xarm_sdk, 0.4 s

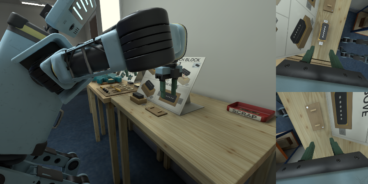R 469 -404 114, 1 -1 -100, 99 -16 1, 51. L 510 -74 163, -4 -25 -97, -99 15 0, 50. Base. Camera 23 -746 285, 60 75 -28, 78 -63 -3
right.set_servo_cartesian([469.4, -403.5, 113.7, 179.5, 0.5, 80.8])
right.set_gripper_position(394)
left.set_servo_cartesian([510.4, -74.1, 162.9, -179.9, -14.5, -98.7])
left.set_gripper_position(385)
base.move(0.0, 0.0, 0.0)

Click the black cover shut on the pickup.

finish()
